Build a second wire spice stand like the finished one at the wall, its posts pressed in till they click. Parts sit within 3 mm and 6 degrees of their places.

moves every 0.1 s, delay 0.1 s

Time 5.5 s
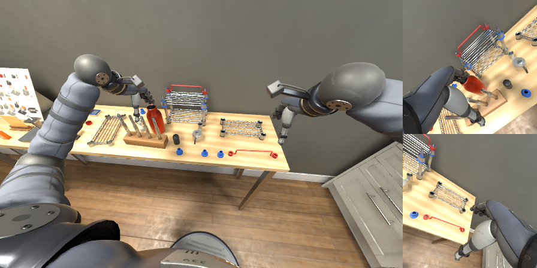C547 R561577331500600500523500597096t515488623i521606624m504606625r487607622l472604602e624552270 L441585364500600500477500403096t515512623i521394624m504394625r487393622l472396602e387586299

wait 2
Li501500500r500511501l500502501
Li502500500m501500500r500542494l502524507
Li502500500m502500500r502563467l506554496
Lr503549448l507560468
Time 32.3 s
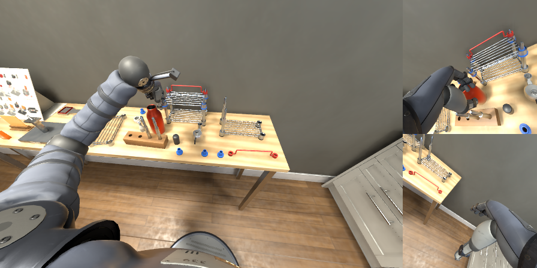C547 R625565276500600500509500600096t515488623i521606624m504606625r487607622l472604602e626558184 L452585372502600509519508402023t515472625i524434626m506435625r490460566l479461560e398583313

L453505491499485501500e465482474
L463507492499488501500e474486478
L477508495500492500500
L487509497500496500500
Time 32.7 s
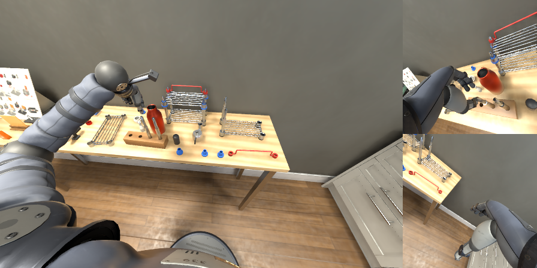C547 R625564276500600500509500600096t515488623i521606624m504606625r487607622l472604602e626558184 L433587369500600508539507408023t515472625i524434626m506435625r490460566l479461560e384576302

L494506499
hold
hold
hold
L501508501
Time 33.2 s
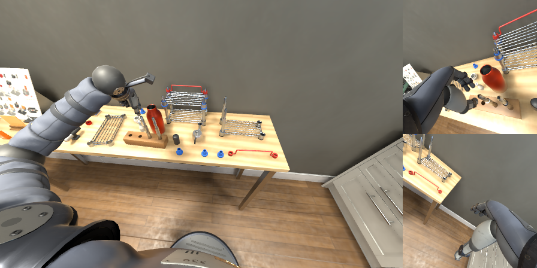C547 R625564276500600500509500600096t515488623i521606624m504606625r487607622l472604602e626558184 L431589368500600508541507409023t515472625i524434626m506435625r490460566l479461560e381576298

L502517501500499500500
L501527500
L500532500
L500531500
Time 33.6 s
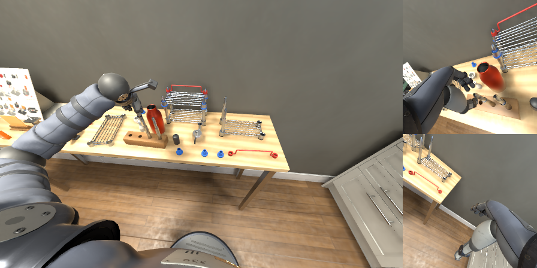C547 R625564276500600500509500600096t515488623i521606624m504606625r487607622l472604602e626558184 L431596368499600508541507409023t515472625i524434626m506435625r490460566l479461560e381578297

L500526500t500495500i500505500m500504500
L500520500t500494500i500506500
L500514500t500494500i499507500m500505500
L500508500t500495500i499507500m500505500
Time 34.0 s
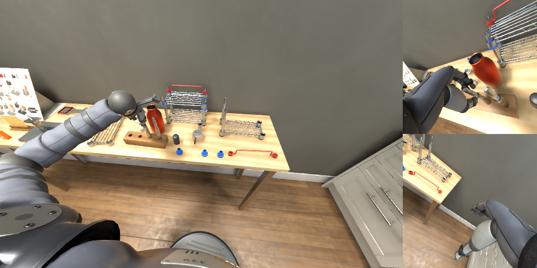C547 R625564276500600500509500600096t515488623i521606624m504606625r487607622l472604602e626558184 L431608368499600508541507409016t515468625i524438626m506438625r490460566l479461560e380581293

Lt500495500i500507500m500505500
Lt500495499i500507499m500505500
Lt500499499i500502499m500505500
Lt501494498i499504499m500502499
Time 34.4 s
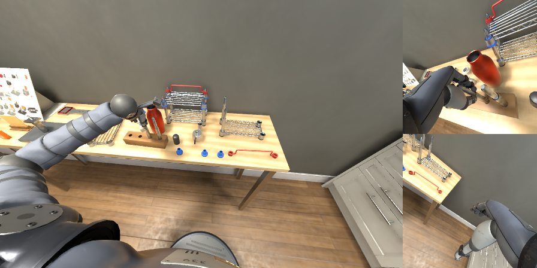C547 R625564276500600500509500600096t515488623i521606624m504606625r487607622l472604602e626558184 L431610368499600508541507409006t515464625i524445626m506443626r490460566l479461560e379581293

Lt501487496i499505498m500503498r500499498l500499498
Lt501484495i498506498m500503497r500500497l501500497
Lt501486495m500505497r500500497l501500497
Lt502487496i498507498m500506497r500500497l501500497
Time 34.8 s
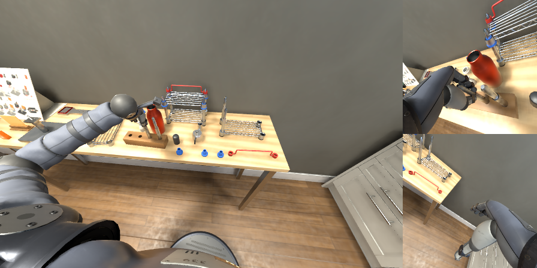C547 R625564276500600500509500600096t515488623i521606624m504606625r487607622l472604602e626558184 L431610368499600508541507409004t515463624i524446626m506443625r490460564l479461558e379581293

L500498500i499508497m500507497r500500497
L500494500r500500497l500500498
L500488499t502486495i498507497m499507497r500500497l500500498
L500479499l500499498
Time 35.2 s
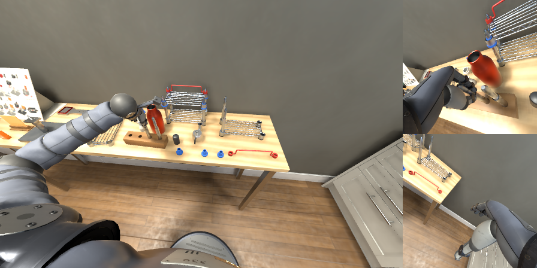C547 R625564276500600500509500600096t515488623i521606624m504606625r487607622l472604602e626558184 L431609368499600508541507409003t514463624i525447626m507443625r491460560l479461555e380581293

L500473500t503486495r499499498l500499498
L500476500t503486495
L500483500
L500490500i498507497m500508496r500499499l500499499
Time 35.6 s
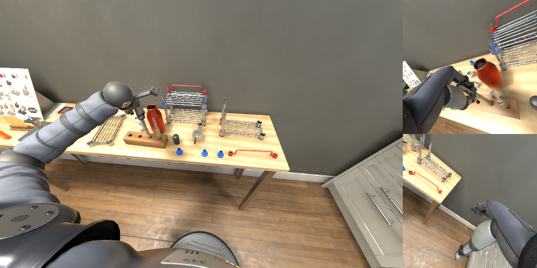C547 R625564276500600500509500600096t515488623i521606624m504606625r487607622l472604602e626558184 L431599368499600508541507409003t515462624i524446626m506443625r490459558l479460552e380579296

hold
hold
Lr500499499l500499499
L501499499
L503496496500502500500
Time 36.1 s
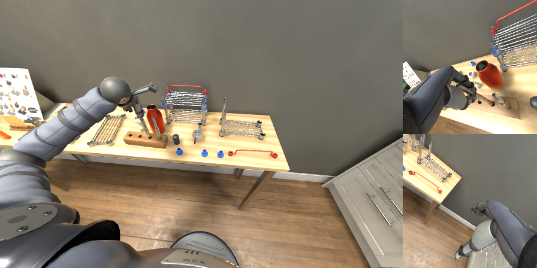C547 R625564276500600500509500600096t515488623i521606624m504606625r487607622l472604602e626558184 L431597368499600508541507409003t515462624i524446625m506443625r490458557l478458551e381578296

L505490493500505500500
L508483487500507500500
L512478482500509500500
L516473477500512500500e497488501
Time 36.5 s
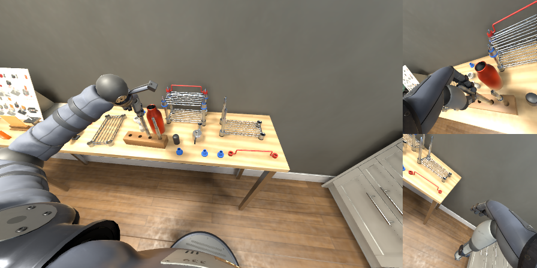C547 R625564276500600500509500600096t515488623i521606624m504606625r487607622l472604602e626558184 L434592365500600508536507407003t515462624i524446625m506443625r490458556l478458551e380577296

L519470476500513500500e500487505
L522473480500511500500e504487511
L525478486500508500500e509487517
L528486496e515488523
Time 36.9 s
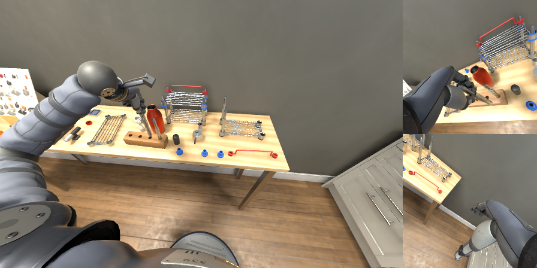C547 R625565276500600500509500600096t515488623i521606624m504606625r487607622l472604602e626558184 L442581356501600508519508402003t515462624i524446625m506443625r490458556l478458551e380572299

L531493506499500499500e522490528
L533498514499498499500e525490529
L534501519e525489527
L531504521500501500500e523491522
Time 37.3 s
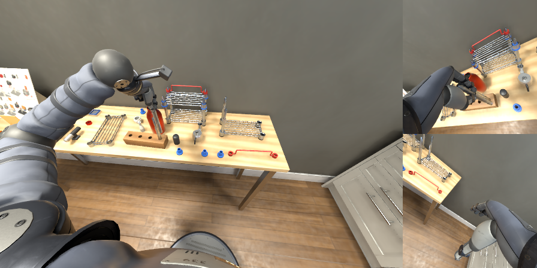C547 R625565276500600500509500600096t515488623i521606624m504606625r487607622l472604602e626558184 L455577357502600508517507402003t515462624i524446625m506443625r490458556l478458551e389567310

L527504521501502500500e520497517
L520504517501502499500
L513503511
L506502505500501500500
